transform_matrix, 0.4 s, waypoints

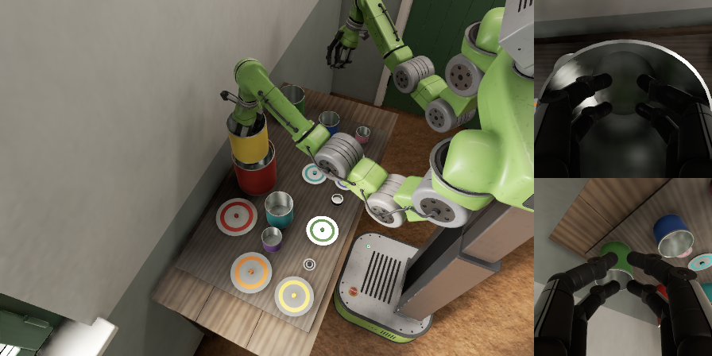R 518 -421 240, 25 28 -93, -75 67 0, 9, tips 18 -12 146, 18 12 147, -18 12 146, -18 -12 146. L 654 61 304, 19 -1 -98, -10 -100 -1, 26, tips 18 22 147, 18 -20 146, -18 -20 146, -18 23 146. Base. Camera 231 668 1167, 28 -46 -84, -90 -43 -6
right matrix: -0.618 -0.746 0.246 0.518 -0.693 0.665 0.278 -0.421 -0.371 0.001 -0.929 0.240; gripper: 0.009; thumb: 0.018 -0.012 0.146; index: 0.018 0.012 0.147; middle: -0.018 0.012 0.146; ring: -0.018 -0.012 0.146
left matrix: 0.976 -0.099 0.192 0.654 -0.098 -0.995 -0.012 0.061 0.193 -0.007 -0.981 0.304; gripper: 0.026; thumb: 0.018 0.022 0.147; index: 0.018 -0.020 0.146; middle: -0.018 -0.020 0.146; ring: -0.018 0.023 0.146
base: 0.000 0.000 0.000

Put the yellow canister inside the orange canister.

right matrix: -0.618 -0.747 0.245 0.518 -0.693 0.665 0.278 -0.419 -0.371 0.002 -0.929 0.241; gripper: 0.008; thumb: 0.018 -0.013 0.146; middle: -0.018 0.012 0.147; ring: -0.018 -0.012 0.147
left matrix: 0.976 -0.100 0.194 0.653 -0.098 -0.995 -0.018 0.049 0.195 -0.001 -0.981 0.288; gripper: 0.092; thumb: 0.018 0.049 0.145; index: 0.018 -0.059 0.142; middle: -0.018 -0.057 0.142; ring: -0.018 0.058 0.142
